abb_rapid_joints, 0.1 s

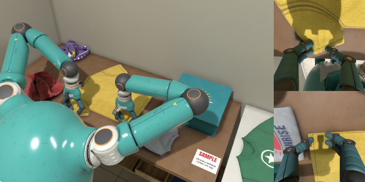R joints 131 73 -85 138 102 -80 2, 361 -136 18, 0 0 -100, 0 100 0, 31, tips 0 -24 146, 12 23 147, -12 23 147. L joints 139 66 -92 142 -69 73 10, 291 110 19, -13 1 -99, 0 -100 -1, 31, tips 0 25 145, 12 -23 147, -12 -24 146. Torso joints 305. Base. Camera -275 -545 897, 64 35 -68, 48 -88 0
T_ROB_R: MoveAbsJ [130.8,72.9,-85.4,137.9,102.1,-79.6,2.1], vmax, fine, tool0;
T_ROB_R: g_MoveTo 30.7;
T_ROB_R: Set_thumb [0.0,-24.5,145.6];
T_ROB_R: Set_index [11.5,23.2,146.8];
T_ROB_R: Set_middle [-11.5,23.5,146.5];
T_ROB_L: MoveAbsJ [139.5,66.2,-92.0,142.4,-68.6,72.7,10.0], vmax, fine, tool0;
T_ROB_L: g_MoveTo 31.0;
T_ROB_L: Set_thumb [0.0,24.5,145.3];
T_ROB_L: Set_index [11.5,-23.4,146.8];
T_ROB_L: Set_middle [-11.5,-23.7,146.1];
Set_torso [304.9];
Set_base [0.0,0.0,0.0];

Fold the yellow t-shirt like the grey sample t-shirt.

T_ROB_R: MoveAbsJ [130.6,72.6,-85.5,137.8,101.9,-79.6,2.2], vmax, fine, tool0;
T_ROB_R: g_MoveTo 22.0;
T_ROB_R: Set_thumb [0.0,-19.5,145.6];
T_ROB_R: Set_index [11.5,18.2,146.8];
T_ROB_R: Set_middle [-11.5,18.5,146.5];
T_ROB_L: MoveAbsJ [140.0,64.7,-92.3,142.7,-69.6,73.1,12.0], vmax, fine, tool0;
T_ROB_L: g_MoveTo 22.5;
T_ROB_L: Set_thumb [0.0,19.5,145.3];
T_ROB_L: Set_index [11.5,-17.4,146.8];
T_ROB_L: Set_middle [-11.5,-19.7,146.1];
Set_base [0.0,0.1,0.0];
